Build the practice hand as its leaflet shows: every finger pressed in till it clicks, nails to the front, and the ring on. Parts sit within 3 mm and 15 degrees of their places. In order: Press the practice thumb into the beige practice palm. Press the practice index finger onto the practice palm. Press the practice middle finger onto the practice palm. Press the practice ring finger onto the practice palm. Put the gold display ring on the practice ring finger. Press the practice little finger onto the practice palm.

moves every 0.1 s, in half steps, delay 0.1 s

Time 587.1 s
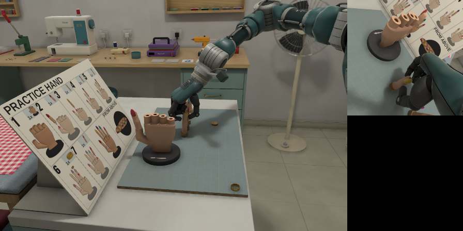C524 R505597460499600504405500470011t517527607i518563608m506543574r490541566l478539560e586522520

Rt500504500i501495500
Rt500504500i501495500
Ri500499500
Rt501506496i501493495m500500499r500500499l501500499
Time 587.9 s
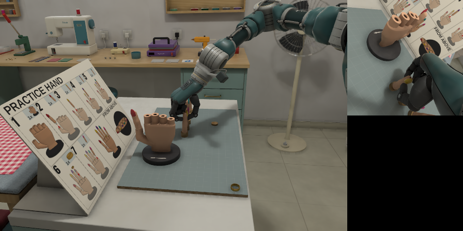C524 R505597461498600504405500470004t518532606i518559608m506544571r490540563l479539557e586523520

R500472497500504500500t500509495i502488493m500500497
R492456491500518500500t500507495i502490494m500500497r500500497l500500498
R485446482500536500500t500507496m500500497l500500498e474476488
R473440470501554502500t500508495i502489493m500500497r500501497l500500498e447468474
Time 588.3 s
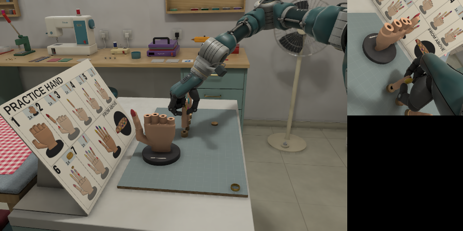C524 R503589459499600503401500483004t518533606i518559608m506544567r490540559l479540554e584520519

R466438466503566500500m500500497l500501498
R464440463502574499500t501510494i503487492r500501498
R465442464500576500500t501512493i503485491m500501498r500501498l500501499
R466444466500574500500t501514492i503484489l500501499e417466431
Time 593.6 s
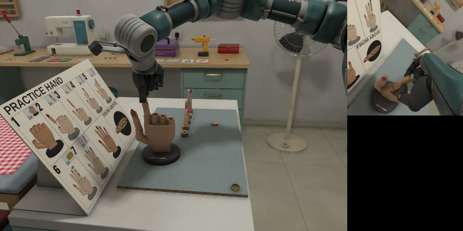C524 R478568434502600500507500600006t518532607i518560609m506545562r490543556l478541551e538504460

R502490499t500495500i499506499m500499502r500499501l500499501
R503476497t499490501i499511499m500499506r500498504
R503464497t499492500i499510499m500498507l501498505
R503454497t499496500m500499507r500499507l501499504
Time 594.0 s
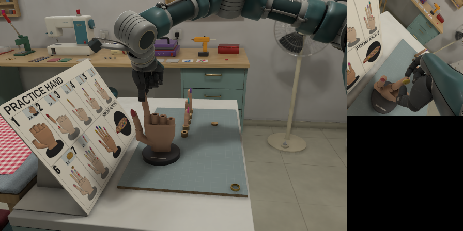C524 R478564434502600500507500600018t517523607i517569608m506544567r490541559l477540552e539502460

R502452499m500500505l501498504
R500466497m500501504r500500504l501499503
Rr500500502
hold
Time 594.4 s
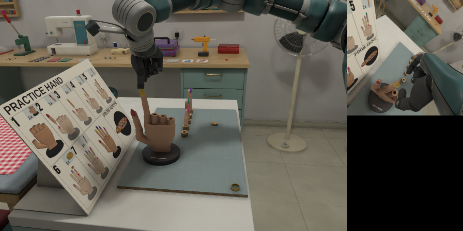C524 R478556434502600500507500600022t517521607i517573608m506543573r490540564l479538557e540499459

R503500497r500500501l500501501
R506498501t500500499
R509490511500494500500l500501501
R515482527501486502500
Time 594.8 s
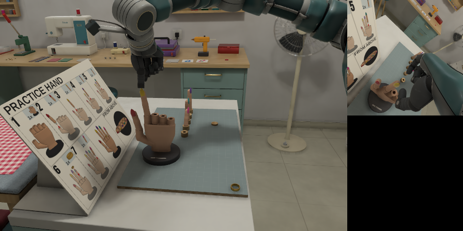C524 R478556435502600500507500600022t517521606i517573608m506544574r490540566l479539559e540499460

R528486552500476503500e535462562
R539500575500466503500e553454583
R547512591500458503500e566468604
R550522598500454503500e572500622
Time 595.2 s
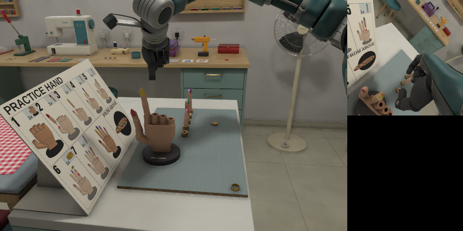C524 R483555447500600500487500599022t517521606i517573608m506544574r490540566l479539559e547492472

R553526602500454503500
R552530600498454501500
R552532597498454501500
R552534597500454503500
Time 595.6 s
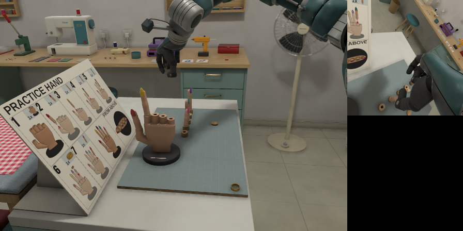C524 R493561469498600499454500589022t517521606i517573608m506544574r490540566l479539559e564493498

R552538597500454503500
R551540596497454503500e630576585
R551542596497456503500e633588569
R551542596500456503500e629582549
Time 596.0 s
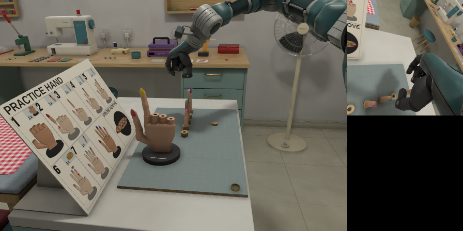C524 R504570493497600496425500566022t517521606i517573608m506544574r490540566l479539559e595510522

R546542587500460503500
R537540570498468501500
R523540543500480500500
R511536519500490500500
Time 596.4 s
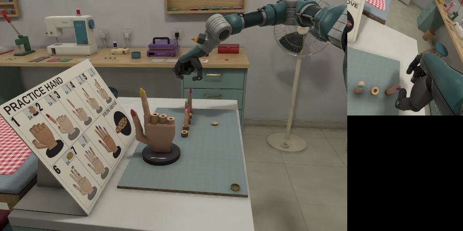C524 R511578507496600495412499548022t517521606i517573608m506544574r490540566l479539559e611520526

R504522505500496500500
R503506500
hold
hold
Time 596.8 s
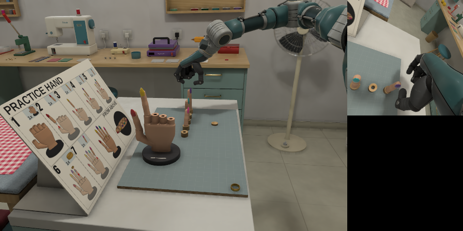C524 R512582509497600495411500545022t517521606i517573608m506544574r490540566l479539559e614522527

R502518496500506500500t500502500i500497500
R503540497500510500500t500505500i500495500
R502552499500512500500i501495500
R502546499501510502500i501495500
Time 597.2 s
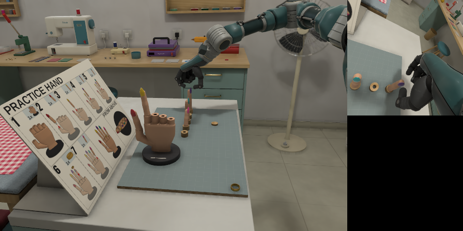C524 R512588509497600495413500549017t517524606i517569608m506544574r490540566l479539559e613522527

R503534497i501495500
R502522496t500501500i500495500
Rt501502500i500495500
Rt501504500i500495500
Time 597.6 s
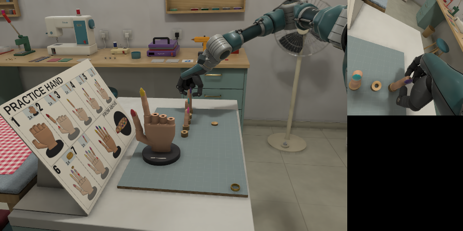C524 R512594509496600495415499552012t517527606i518563608m506544574r490540566l479539559e611523526

R503498497t501504500i501495500
Rt500504500i501495500
Rt500504500i501495500
Rt500503499i500496498
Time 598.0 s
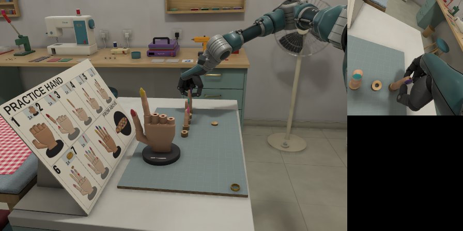C524 R512594509496600495415499552005t517531607i519558608m506544574r490540566l479539559e610523526

Rt501511494i502489492m500500497r500500497l500500498
Rt502518489i504483487
Rt502519489i504481486m500500497r500500497l501500497
R500486497t502521488i505478485m500500497r500500497
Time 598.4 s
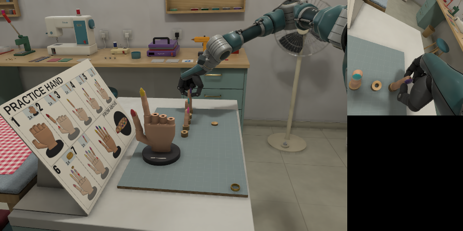C524 R512595509496600495415499552004t518532606i518558608m507544571r490540563l478539557e610523526

R500470497m500500497r500500497l501501498
R499448493500502500500m500500497r500500497l500501498
R496428485500506500500i505478484m500500497r500500497l500500498
R488408466500516500500m500500497l500500498
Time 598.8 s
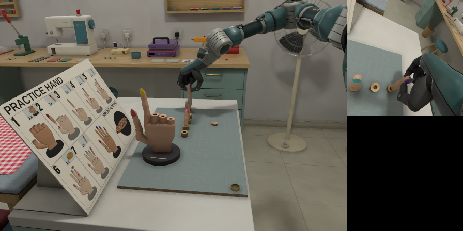C524 R512587508496600495415499553003t518533607i518558609m507544568r490540560l479540554e612522526

R480400444500526500500m500500497r500501497l500501498
R470408423500536500500
R466422409502542499500m500501498l500501498e394436469
R461434397502548499500r499501499e379428455
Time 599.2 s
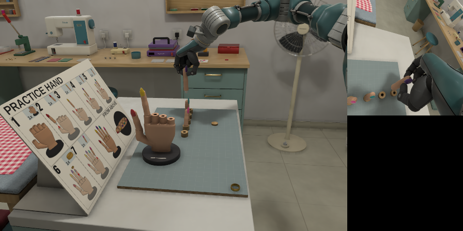C524 R507568496495600496428499569003t518533607i518558609m507544564r490541557l479541552e602516525

R459444391500552500500e370434437
R458454387500554500500e367444421
R458462387502554499500e370456405
R457470385502554499500e379462392
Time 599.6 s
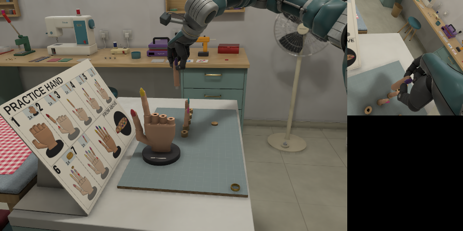C524 R499557474494600498458499591004t518533607i518558609m507545563r490542556l478541551e576502511

R457478382499554498500e394452375
R457482382499556498500e408446358
R460486385500556500500e423454348
R463494396501550502500e436484363
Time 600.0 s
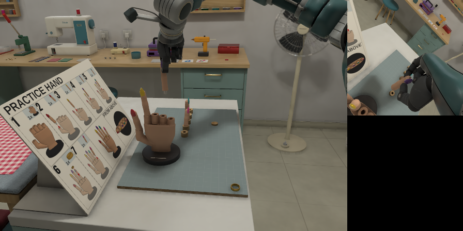C524 R489553447495600500502500600004t518533607i518558609m507545563r490542556l478541551e550490477

R467500410501542502500e446512388
R479514440500528500500e461528428
R490524466498516501500e478524461
R498518488
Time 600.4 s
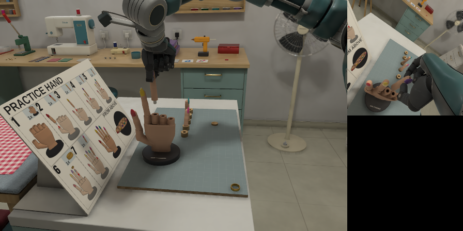C524 R484554434495600502524499597004t518533607i518558609m507545563r490542556l478541551e543492461

hold
hold
hold
R502514496503498500500
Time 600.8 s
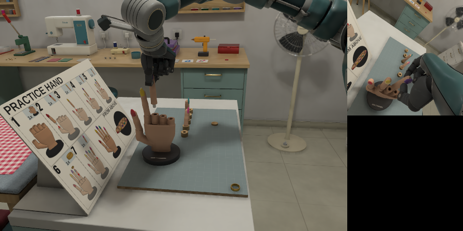C524 R484556433495600501525500597004t518533607i518558609m507545563r490542556l478541551e542493460

R505528496506496501500
R505528496
R503518497
R502514499
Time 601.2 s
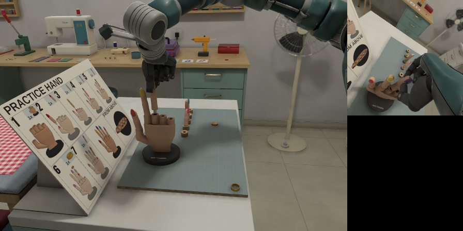C524 R484561433494600504524498597004t518533607i518558609m507545563r490542556l478541551e541495459

R502512499
R502506499
R503502497
hold
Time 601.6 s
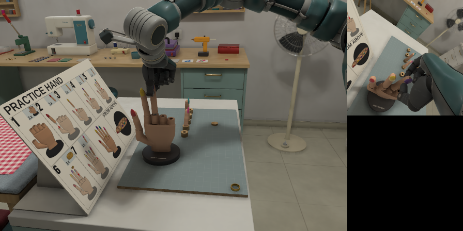C524 R484563433494600504524498597004t518533607i518558609m507545563r490542556l478541551e541497459

hold
R500506497
R500516497
R503522497
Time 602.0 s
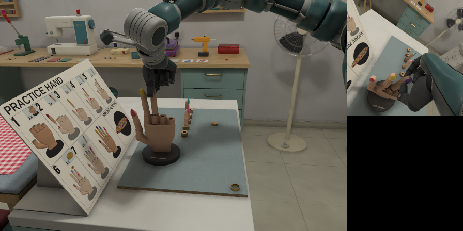C524 R484564433494600504524498597004t518533607i518558609m507545563r490542556l478541551e540497459

R503524497
R503526497
hold
R502514499500500497500
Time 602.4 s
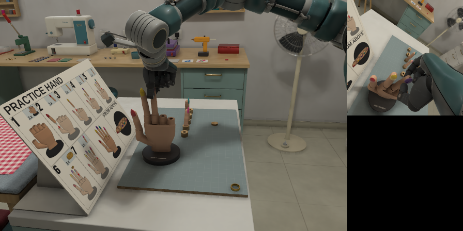C524 R484565433493600504524498597004t518533606i518559609m507545563r490542556l478541551e540498459

R502506499
R503498497
R503492497
R503492497
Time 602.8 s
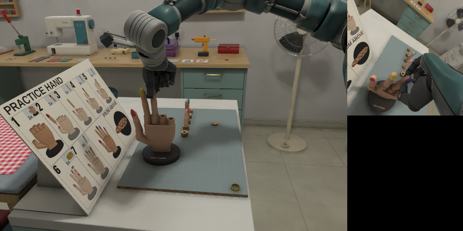C524 R484564433495600504524498597004t518533607i518558609m507545563r490542556l478541551e540498459

hold
hold
R503496497t501511494i503488493
R503500497t500500499i500499500
Rt499499500i499501500
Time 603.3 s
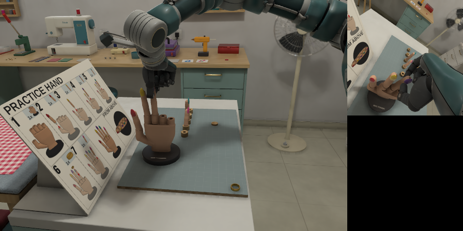C524 R484564433495600504524498597004t519533607i519558610m507545563r490542556l478541551e540498460

R500500497t499498500i498502500
R500496497t499498500i499502499
R503490497t500497499i499503499
R503476497t499492501i498510499m500499504r500499504l500500502e503486495
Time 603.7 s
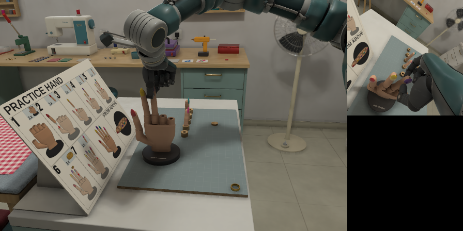C524 R484564433495600504524498597007t518530607i518560610m507545563r490542556l478541551e540498459

R502462499t499491499i499512499m500498507l500499503
R502450499i499509499m500498507r501497504l501498506
R503450497t500498499m500500506r500499505
R503468497m500501504l500500503
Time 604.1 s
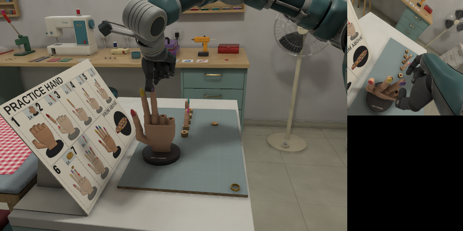C524 R484557433494600504524498597021t517521606i517572608m507543570r490540560l478540555e542494459

R500488497r500501503l500500502
Rr500500502l500500502
Rm500500501r500500502
R503500497i500499499
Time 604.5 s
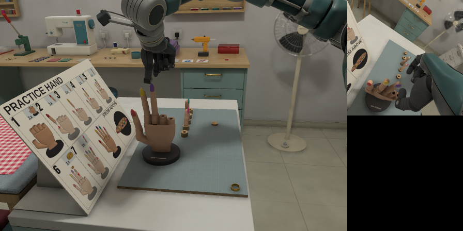C524 R484553433495600504524498597022t517521606i516573608m507544573r490540565l478540559e542492459

hold
R504490502500496500500
R506474508500492500500
R514472523500480500500
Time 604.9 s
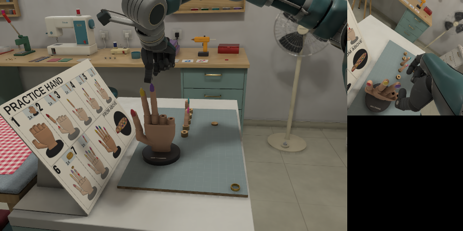C524 R484552434495600504522498598022t517521606i517572607m507544574r490540566l478540559e543492459

R523482541500462500500e535470562
R530500558498448501500e549476587
R535514567498440501500e557488603
R536528569500436500500e564502608
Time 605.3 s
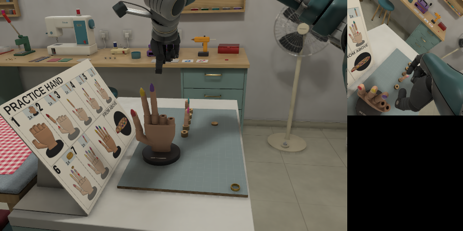C524 R489550443493600501493498600022t517521606i517572607m507544574r490540566l478540559e550486472

R536536569500434500500e571514610
R538542567499434498500e578528610
R536546569499434498500e587538607
R536548569498436501500e596548603
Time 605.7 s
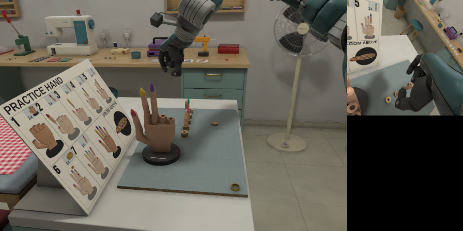C524 R497559461494600497442499582022t517521606i517572607m507544574r490540566l478540559e569491501

R538552567498436501500e604572601
R539556569500434500500e609592591
R537560570499434498500e616598578
R535558567500438500500e613588557
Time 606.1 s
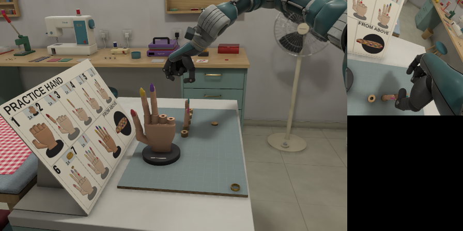C524 R503569474496600494414499551022t517521606i517572607m507544574r490540566l478540559e585502516

R531558560500446500500
R523552543500460500500
R514546523500476500500
R505530506500490500500
